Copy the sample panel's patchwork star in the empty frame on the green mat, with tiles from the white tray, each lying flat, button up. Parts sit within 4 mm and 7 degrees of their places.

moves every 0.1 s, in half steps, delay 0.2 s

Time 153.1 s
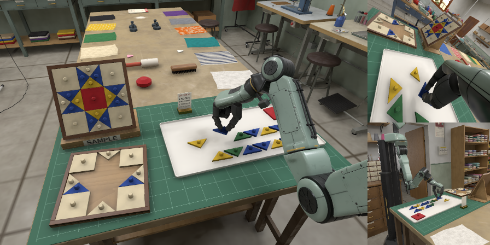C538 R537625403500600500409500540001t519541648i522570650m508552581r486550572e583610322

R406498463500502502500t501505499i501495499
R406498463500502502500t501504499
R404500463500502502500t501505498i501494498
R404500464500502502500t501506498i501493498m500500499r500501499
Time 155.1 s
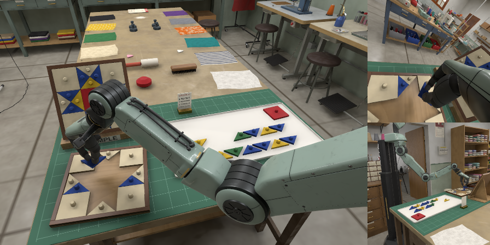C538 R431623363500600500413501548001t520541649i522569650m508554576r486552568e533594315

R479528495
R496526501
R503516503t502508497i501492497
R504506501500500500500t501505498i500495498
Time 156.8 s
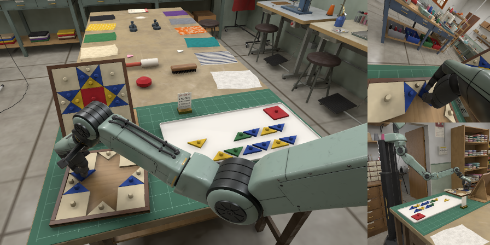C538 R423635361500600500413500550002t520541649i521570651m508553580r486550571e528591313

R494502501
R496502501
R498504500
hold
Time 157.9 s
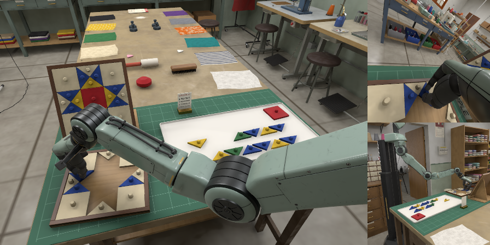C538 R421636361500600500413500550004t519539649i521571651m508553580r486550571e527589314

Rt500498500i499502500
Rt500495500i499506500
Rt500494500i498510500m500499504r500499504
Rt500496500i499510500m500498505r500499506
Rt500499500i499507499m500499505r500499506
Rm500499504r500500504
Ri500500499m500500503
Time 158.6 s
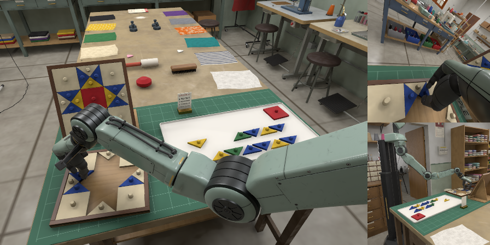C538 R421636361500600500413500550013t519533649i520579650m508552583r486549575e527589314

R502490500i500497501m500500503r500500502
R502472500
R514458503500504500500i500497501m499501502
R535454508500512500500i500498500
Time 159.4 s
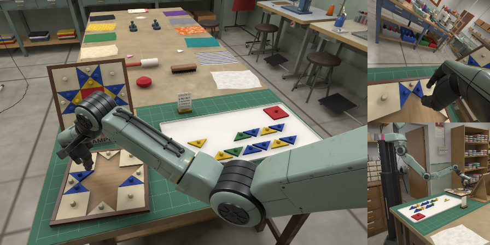C538 R429626363499600500418499557013t519534649i520579650m508552589r486548580e531593313

R607502524499530498500
R607502524499530498500
R607502524500530498500
R607502524501532496500
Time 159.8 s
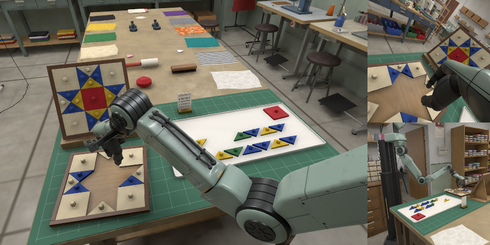C538 R452625367499600500432499574013t519534649i520579650m508552590r486548580e545603310

R607502524499532496500
R607502524499530498500
R607502524499530498500
R607500524499530498500
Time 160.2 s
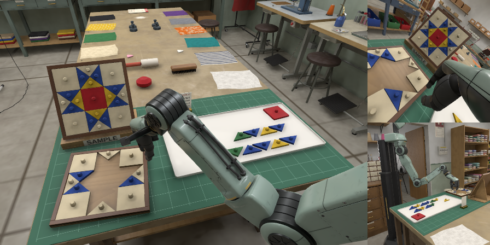C538 R476625372499600500452499588013t519534649i520579650m508552589r486548580e558609306

R607500524501530496500
R607502524501532496500
R607502524500532498500
R607502524499530498500
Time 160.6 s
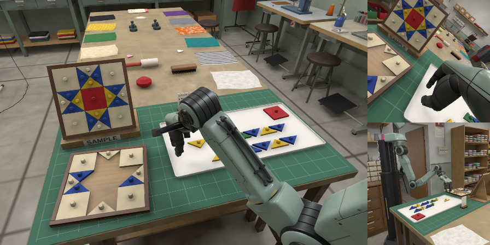C538 R500625377499600500473500596013t519534649i520579650m508552590r486548580e569613303

R609500524499530498500
R607500524500532498500
R607502526500532498500
R607502524501532496500
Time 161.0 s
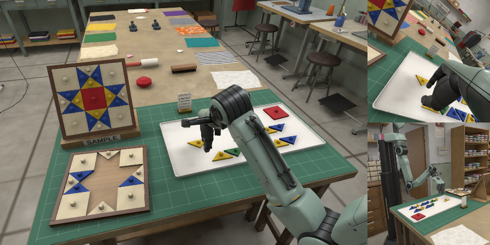C538 R524625382499600500496500600013t519534649i520579650m508552590r486548580e577616299

R604502523501530496500
R600506522499528498500
R586512519500524498500
R564522515500518498500
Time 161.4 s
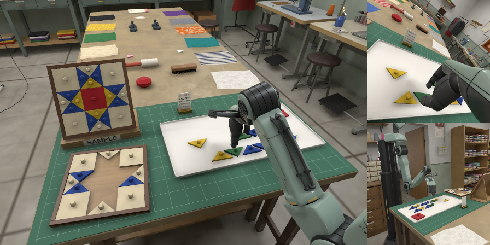C538 R547625387499600500519500598013t519534649i520579650m508552590r486548580e583617296

R541530510500512498500
R517532504
R504524501
hold
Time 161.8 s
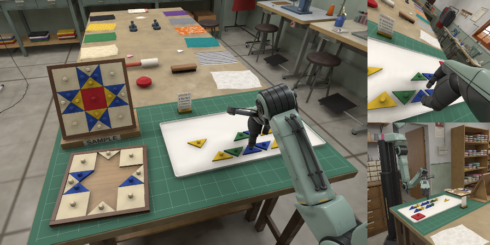C538 R562629390499600499533501594013t519534649i520579650m508552590r486548580e586617294

hold
R500500500
hold
hold
hold
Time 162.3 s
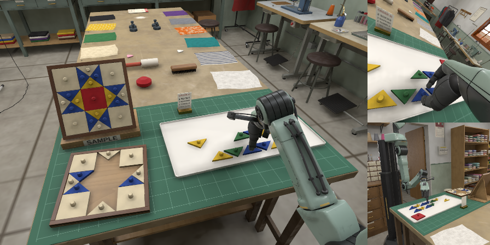C538 R562633390500600500533500594013t519534649i520579650m508552590r486548580e587617292

hold
R500510500t500504500i500495500
R500520500t500505500i501494500
R500518500t500505500i501493500
R500512500t500505500i501493500
R500506500t500505500i501494500
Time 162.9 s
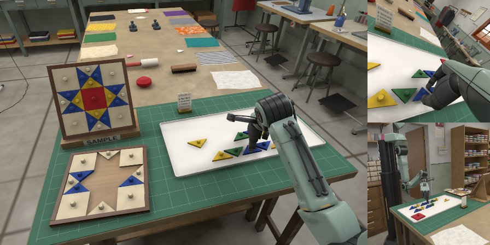C538 R562635390500600500533500594008t519537649i521575651m508552590r486548580e588617291

R500502500t500502500i500498500
Rt501503499i501495498m500500499r500500499
R500500500t501507498i501491497m500500497r500500497
R500488500t501510497i502488496m501500496r500500496
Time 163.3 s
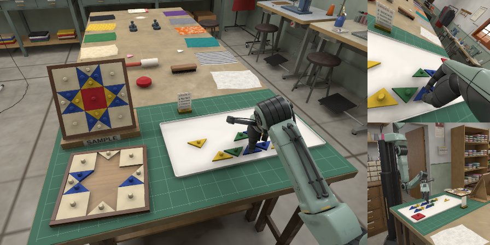C538 R562636391500600500533500594002t519540649i521570651m507552590r486548580e588617290

R498472500m501500496r500500496
R493458496500498500500t501512497m500500496r500500497
R481448491500494500500m500500496r500500497
R457452481500484500500m500500496r500501497
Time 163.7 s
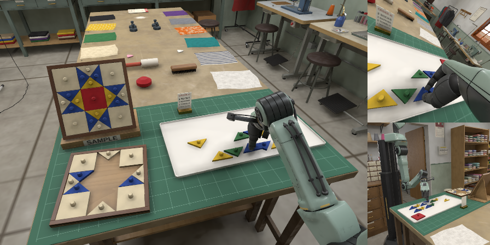C538 R562632390500600500533500594001t519541649i522569650m508553585r486549575e587617291

R431464471498474500500
R412480462498468500500t502511497m500500496r500501497
R406492457500466500500
R404498456500464500500m500500497r500501497
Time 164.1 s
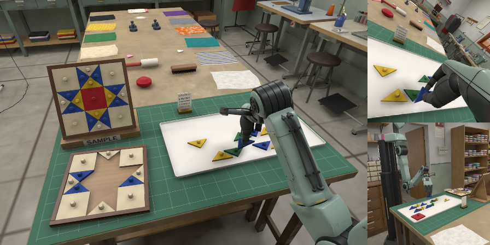C538 R550623385500600500519500598000t518541649i522569650m508553581r486549572e585617295

R404500456498462501500m500501497r500501497
R402502456498462501500
R401502458500464502500
R401500458500464502500
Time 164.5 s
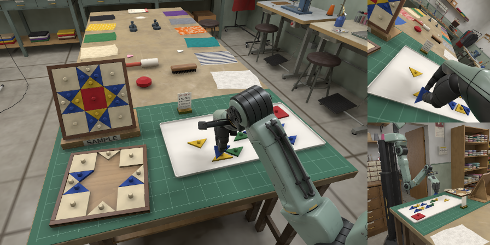C538 R529622376501600500492500600001t518541649i522569650m508554576r486551568e582617295

R402500456498462501500
R402502456498462501500
R401500458499462504500
R401500458499464504500
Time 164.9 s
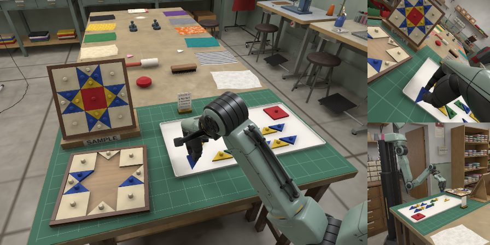C538 R507622366501600500464500593001t518541649i522569650m508554576r486551568e576616296

R402500456500464502500
R402500456500462502500t503511497r500501500
R402502456498462501500
R402502456498464501500
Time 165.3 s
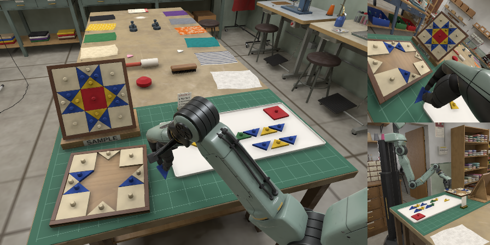C538 R485622357501600501440500580001t519541649i522569650m508554576r486551568e568614298

R401500458499464504500
R407502459499466504500
R416508463500468502500
R433516471500474502500
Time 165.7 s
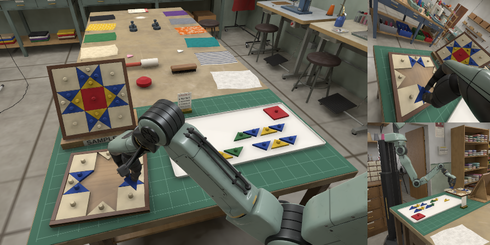C538 R463622347501600500420501560001t519541649i522569650m508554576r486552568e557610301

R451526480499482504500
R476530488499490504500t504511497
R495528497
R500518500
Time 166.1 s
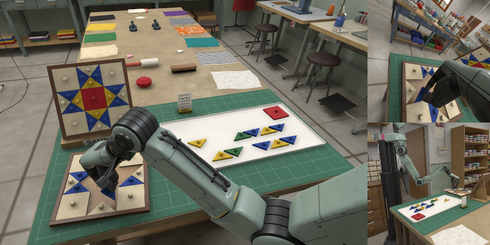C538 R450627342501600500411501545001t519541649i522569650m508554576r486552568e550607302

hold
hold
hold
hold
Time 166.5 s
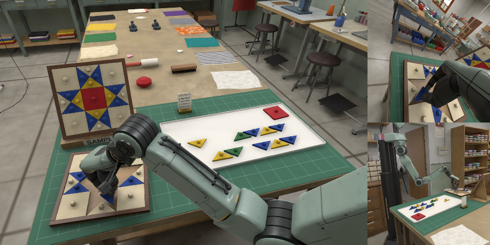C538 R450630342500600500411500545001t520541649i522569650m508554576r486552568e551608301

hold
hold
R501510502
R501520504
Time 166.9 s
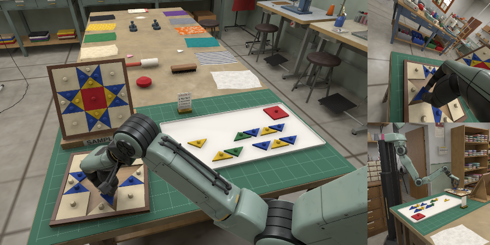C538 R450630342500600500411500545001t521541649i522569650m508554576r486552568e551608301

R500522502
R500518500
R503514497
R503508495
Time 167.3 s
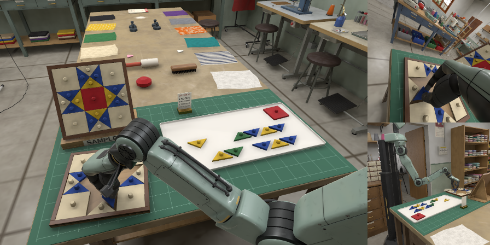C538 R450634342500600500411500545001t521541649i522569650m508554576r486552568e552608301

R506504493
R506502493
R503502495
R502504499t501511497
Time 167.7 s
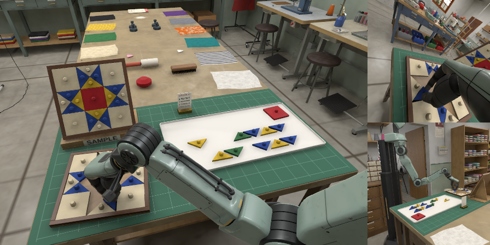C538 R451635341499600500411500545001t521541649i522569650m508554576r486552568e554609300

hold
hold
hold
Rt501506498i501495498
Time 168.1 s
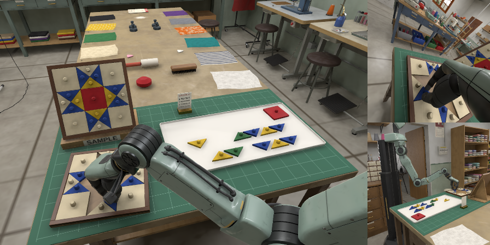C538 R451636340500600500411500545002t520540649i522569650m508554576r486552568e554610300

Rt501500500i500499500
Rt500499500i500501500
Rt500499500
Rt500499500i500501500
Rt500499500
Rt500495500i499505500m500500501r500500501
Rt499492499i498509499m500500502r500498505
Ri498507499m500499509r500497508
Rt499497500i499503500m500499506r500497508
Rt500501500m500499508r500499506
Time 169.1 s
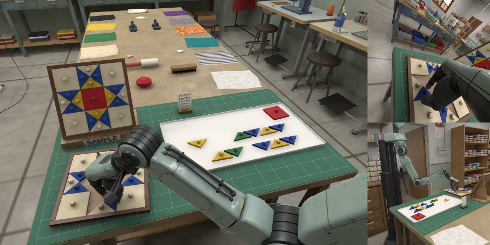C538 R451636340500600500411500545013t520533649i521577650m508554577r486550571e554610300

Rt500502500m500500506r500500504
R500490500t500502500m499500506
R500474500
R511460505500502500500
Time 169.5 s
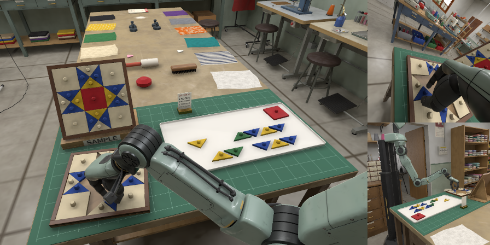C538 R451636340500600500411500545013t520533648i520579650m508552587r486548579e554610300

R530456513500506498500
R552462525500512498500
R574476534500516500500
R589488540498518500500
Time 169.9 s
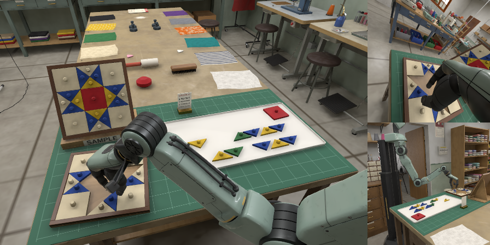C538 R456627342500600500412500548012t520534649i520579650m508552589r486549579e554609300

R594496543499518498500
R594500543500518498500
R594502543500520498500
R594502543500520498500
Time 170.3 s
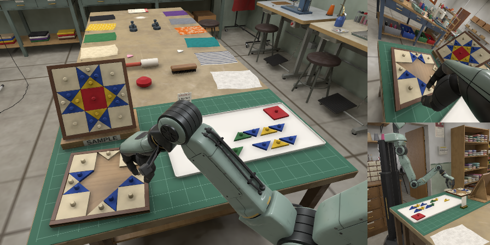C538 R475625351499600500420500560012t520534649i520579650m508552589r486549579e564613300

R594502543500520498500
R596502544500520498500
R596500544500520498500
R596500544500520498500
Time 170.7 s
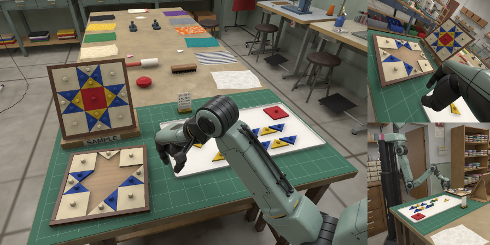C538 R496625360499600500430500571012t519534649i520579650m508552589r486549579e575615297

R596502544500520498500
R594502543500520498500
R596502544501518496500
R596500546501518496500
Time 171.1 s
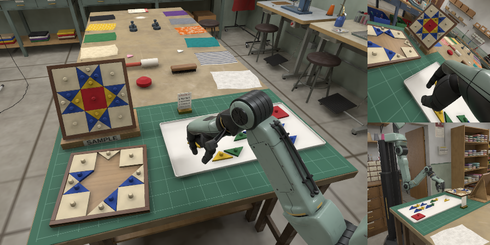C538 R518625370499600500441500581012t519534649i520579650m508552589r486549579e583617293

R594500543500520498500
R594502543500520498500
R596502544500520498500
R596500544500520498500
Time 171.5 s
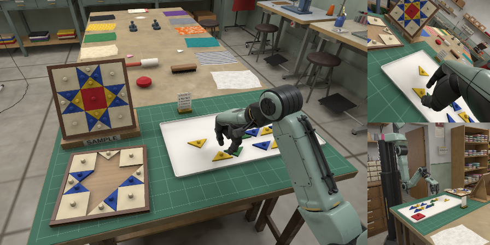C538 R539625379499600500453500589012t519534649i520579650m508552589r486549579e587617291

R596500544500520498500
R592502545501520496500
R587506541501518496500
R572514534500516498500
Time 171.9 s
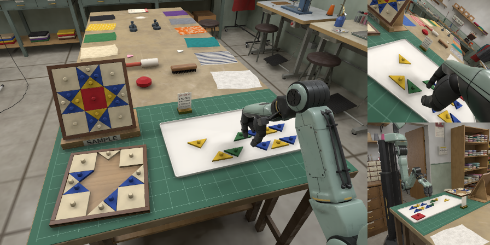C538 R560625388499600499467500595012t519534649i520579650m508552589r486549579e589617292

R554524525500512498500
R534530514
R513530505502502499500
R502522500
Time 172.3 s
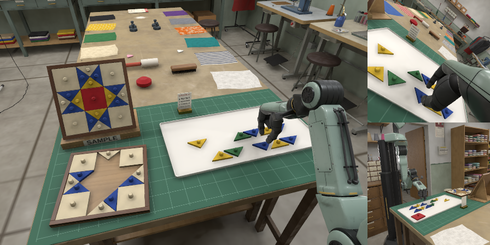C538 R575629395499600499477501597012t519534649i520579650m508552589r486549579e590617295

hold
hold
hold
hold
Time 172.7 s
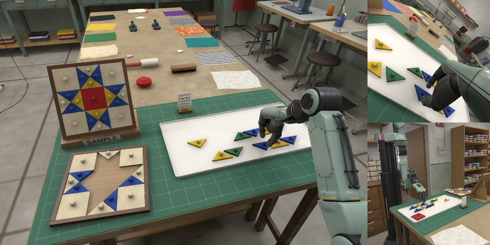C538 R576632395500600500477500597012t519534649i520579650m508552589r486549579e591617292

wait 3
R500512502t500503500i501495500
R500522502t500504500i501494500
R500520500t500504500i501493500
R500512500t500504500i501494500
R500506500t500504500i501494500
